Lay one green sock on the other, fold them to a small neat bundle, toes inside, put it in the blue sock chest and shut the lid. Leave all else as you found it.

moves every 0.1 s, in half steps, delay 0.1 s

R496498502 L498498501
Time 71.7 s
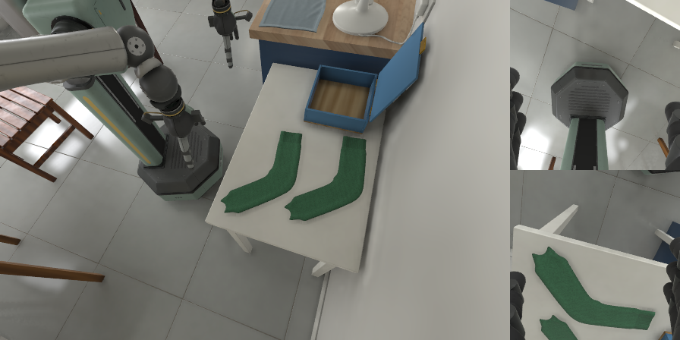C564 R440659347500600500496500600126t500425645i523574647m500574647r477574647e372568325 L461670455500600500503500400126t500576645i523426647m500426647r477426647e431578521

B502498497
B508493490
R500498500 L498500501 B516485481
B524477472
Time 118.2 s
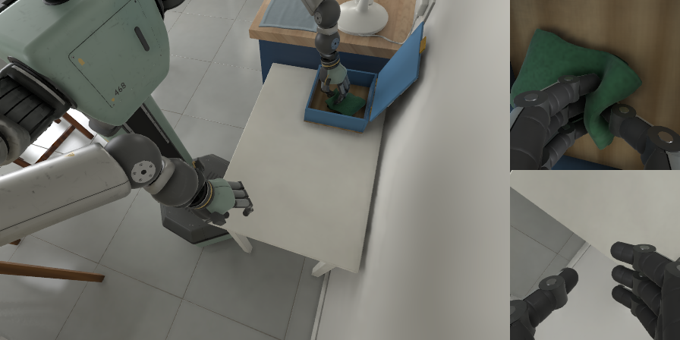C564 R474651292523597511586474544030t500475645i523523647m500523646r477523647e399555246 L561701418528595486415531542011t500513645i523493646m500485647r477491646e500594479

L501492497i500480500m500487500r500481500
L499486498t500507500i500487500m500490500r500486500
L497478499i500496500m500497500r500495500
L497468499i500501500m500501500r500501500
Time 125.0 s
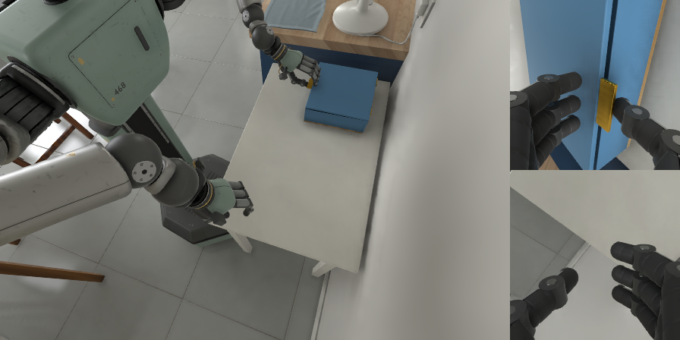C564 R475651292523597511586474544030t500475645i523523647m500523646r477523647e399555247 L536687426572565476439576520027t500524645i523479647m500479647r477479647e464596507

L497516499e524502490
L497512499t500499500
Lt500501500
hold
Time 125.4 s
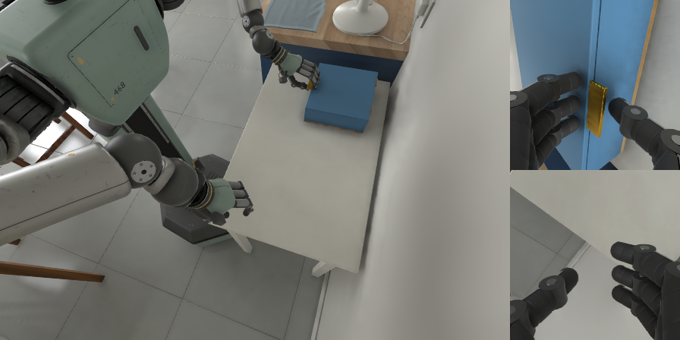C564 R474651292523597511586474544030t500475645i523523647m500523646r477523647e399555246 L536692426573564475439577520025t500522645i523479647m500479647r477479647e469596504

hold
hold
L492490502501500502500t500503500i500497499m500497499r500497499
L484480504502500504500t500507500i500493499m500492499r500493499e477486512
L472474508504500507500t500510500i500490500m500490500r500490500e467480515
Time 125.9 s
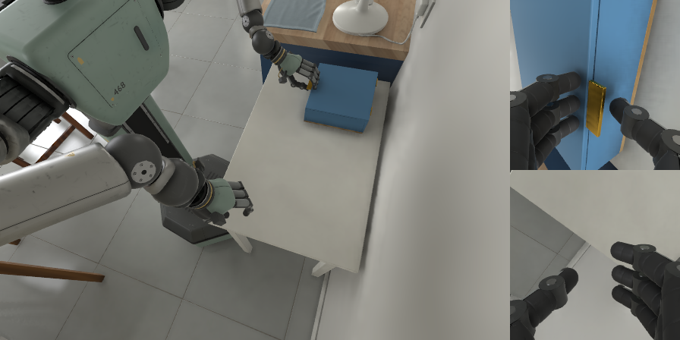C564 R475651292523597511586474544030t500475645i523523647m500523646r477523647e399555246 L535691426572565476439576520027t500523645i523478647m500478647r477478647e468596505

L466472509504500512500t500511500i500489500m500489500r500489500e460476519
Re503500501 L477460503504500516500t500509500i500491500m500492500r500491500e460476514
L490448498506502520500i500495500m500495500r500495500e477478508
L500438500507502521500e495478503
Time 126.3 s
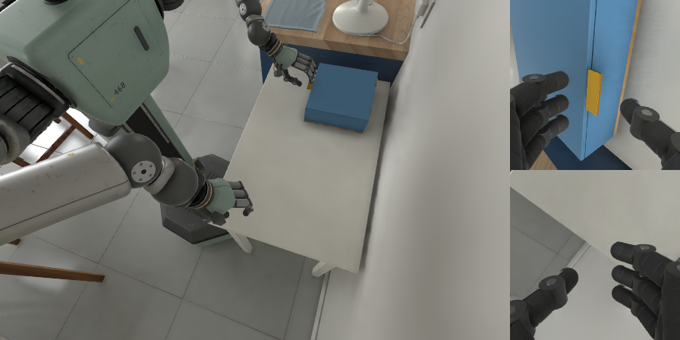C564 R474651292523597511586474544030t500475645i523523647m500523646r477523647e399555246 L530685428567571477433570522049t500534645i523467646m500467646r477467646e460591508

L504436500508500523500e521482493
L510432497509500522500e542488485
L510434497509500522500e547502482
L510432497508498523500e552512479
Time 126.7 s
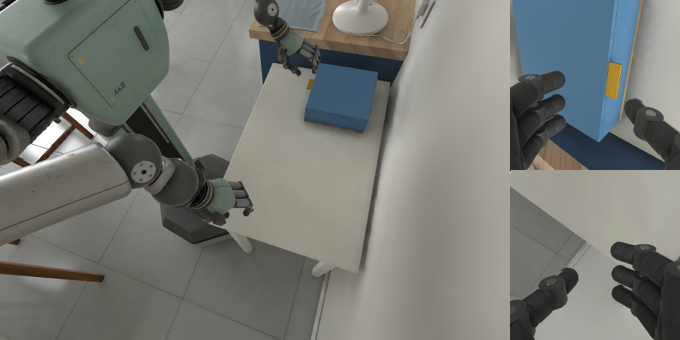C564 R474651292523597511586474544030t500475645i523523647m500523646r477523647e399555246 L530672428555582481423558526054t500536645i523465646m500465646r477465646e461587507

L506450499507498517500
L502478499
L499494498
hold
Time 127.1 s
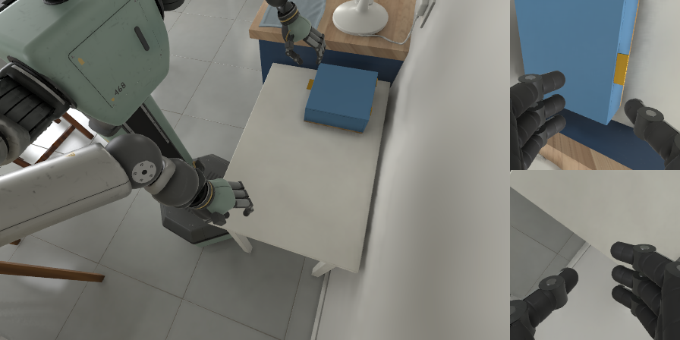C564 R475651292523597511586474544030t500475645i523523647m500523646r477523647e399555246 L532663428545588485416547528054t500537645i523465646m500465646r477465646e468588505

hold
hold
hold
hold
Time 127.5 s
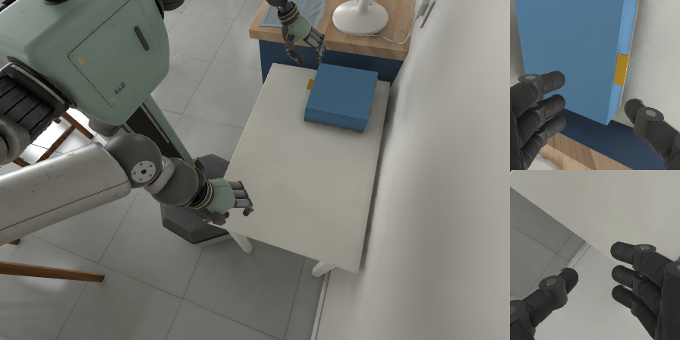C564 R474651292523597511586474544030t500475645i523523647m500523646r477523647e399555246 L532662428545588485416547528054t500537645i523465646m500465646r477465646e468588505

hold
hold
hold
hold
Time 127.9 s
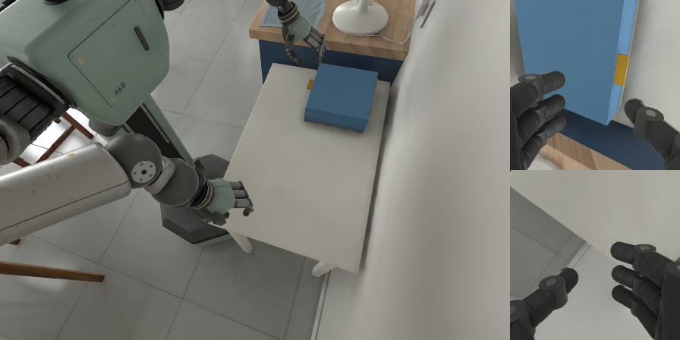C564 R474651292523597511586474544030t500475645i523523647m500523646r477523647e399555246 L532662428545588485416547528054t500537645i523465646m500465646r477465646e468588504

done
